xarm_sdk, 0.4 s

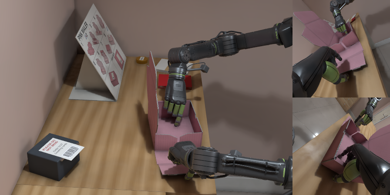R 524 -93 18, 15 -2 -99, 1 100 -2, 48, tips 15 4 124, 15 89 126, 6 44 75, -10 40 66, -21 39 59. L 536 225 31, 8 -34 -94, -20 92 -35, 32, tips 15 -14 124, 15 -79 126, 7 -43 74, -10 -40 66, -21 -39 59. Base. Camera 748 1318 872, -7 -87 -48, -100 7 3
right.set_servo_cartesian([523.7, -92.6, 18.0, -179.1, 8.7, 179.5])
right.set_gripper_position(423)
right.move_thumb(14.7, 3.9, 124.4)
right.move_index(15.0, 89.4, 125.6)
right.move_middle(6.0, 44.1, 74.6)
right.move_ring(-9.8, 39.8, 66.1)
right.move_little(-21.4, 39.0, 59.1)
left.set_servo_cartesian([536.3, 225.3, 31.0, -159.4, 0.6, -167.6])
left.set_gripper_position(281)
left.move_thumb(15.1, -14.3, 124.4)
left.move_index(15.1, -78.8, 125.6)
left.move_middle(6.5, -43.2, 74.3)
left.move_ring(-9.7, -40.5, 65.9)
left.move_little(-21.3, -39.3, 59.3)
base.move(0.0, 0.0, 0.0)

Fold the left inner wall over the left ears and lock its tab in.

right.set_servo_cartesian([522.8, -92.3, 7.3, -177.3, 8.3, 179.7])
right.set_gripper_position(457)
right.move_thumb(14.7, 4.1, 124.4)
right.move_index(15.9, 96.4, 123.8)
right.move_middle(6.0, 44.1, 74.5)
right.move_ring(-9.9, 39.9, 66.2)
right.move_little(-21.1, 39.0, 59.1)
left.set_servo_cartesian([537.6, 206.7, 39.4, -158.0, 0.5, -167.6])
left.move_index(15.1, -79.0, 125.6)
left.move_middle(6.5, -43.3, 74.4)
left.move_ring(-9.7, -40.6, 65.2)
left.move_little(-21.0, -39.4, 59.3)
base.move(0.1, 0.1, 0.0)
